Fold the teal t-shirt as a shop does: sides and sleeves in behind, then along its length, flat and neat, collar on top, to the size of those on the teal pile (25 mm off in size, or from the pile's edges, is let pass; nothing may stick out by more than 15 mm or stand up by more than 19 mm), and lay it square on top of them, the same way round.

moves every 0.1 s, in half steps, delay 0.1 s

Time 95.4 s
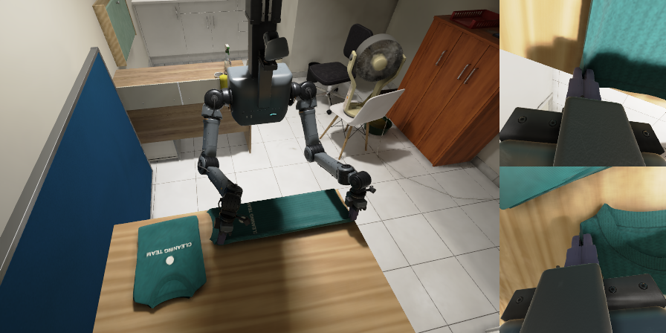C548 R468754363475590465483532593004e448732459 L624754392506595468483532593004e593737488

R506504458502500502500 L508504462
R506506460 L508506462502500500500
R507506462502500500500 L508506462502500500500
R507506462502500500500 L508506462502500500500
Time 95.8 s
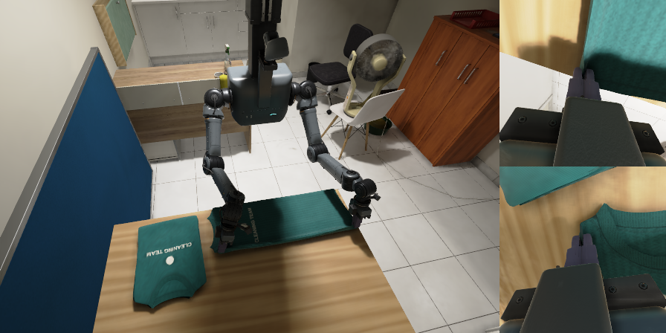C548 R469755355475591467483529594004e456726454 L626756383505596471483529594004e594730481

R507506462 L507508464
R507508464500500502500 L507508466502500500500
R506508468502500502500 L506508470
R504506471 L507506472502500500500
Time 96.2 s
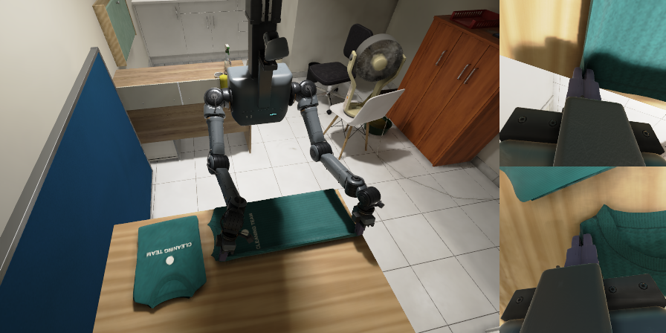C548 R471757346474591468482528594004e463718449 L627757375505596473483528595004e596721474

R505506474 L507506474
R504506479500500500500 L506504478
R503504483 L503504485
R502502487 L503504487502500500500
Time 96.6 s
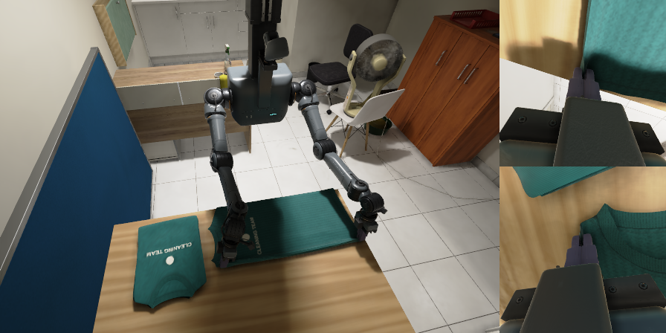C548 R472758341474592469483527595004e468709445 L628759370505596474483527595004e597713470

R502502489502500500500 L502502489
R502502491 L502500491
R501500494 L503502493
R500502498
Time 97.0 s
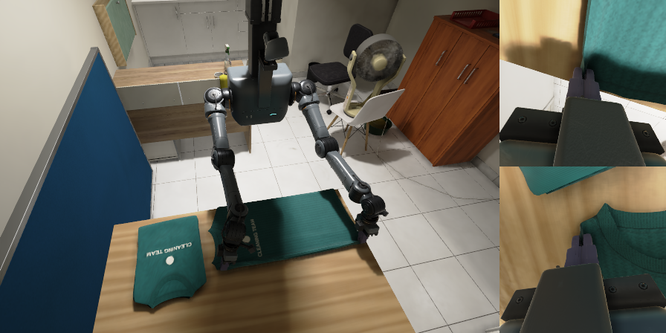C548 R473759338474592470482526595004e470703443 L629759367505597475483526595004e598707467

hold
hold
hold
hold
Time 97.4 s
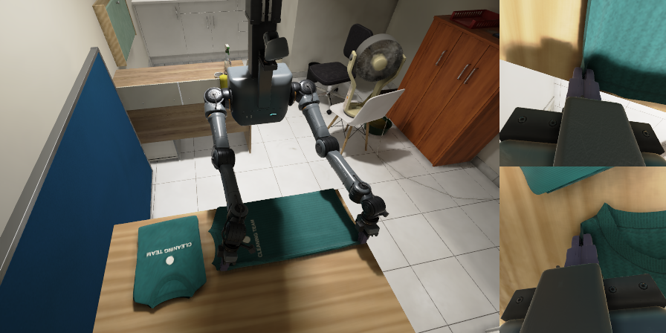C548 R473759338475592470482526595004e470702442 L629759367505597474483526595004e598706467

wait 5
R500500498500500500536 L502500498500500500536
R499500496498500500500 L502500498498500500500
R501498496 L501498496
R499500496498500500500 L501500496498500498500
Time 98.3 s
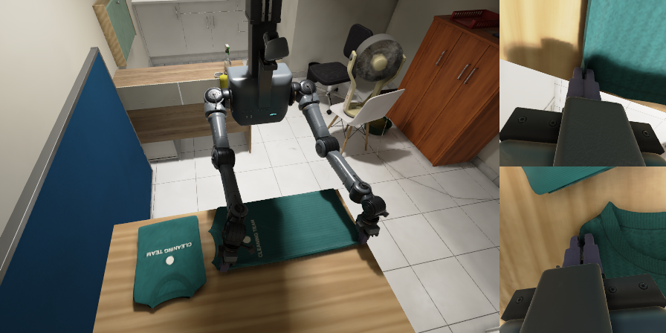C548 R473759337474592469482527595015e470701442 L629760366505596474483527595004e598706467

R501498496496500501500 L501498496496500499500
R501498496496500499500 L501498496
R502500498 L501498496498500500500
R501498496498500498500 L501498496496500499500
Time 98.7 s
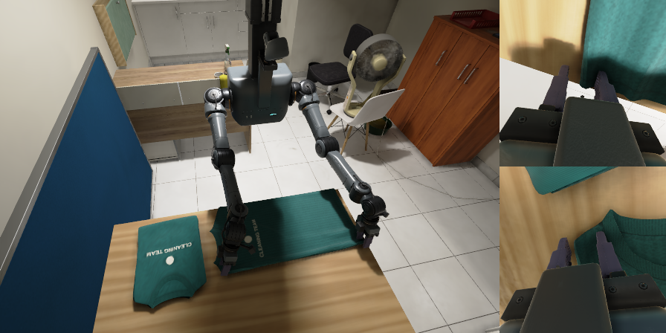C548 R473759337475591467483529594040e470702443 L629759365505596472483529594040e598706467

L499500496
R500500498498500500500
hold
hold
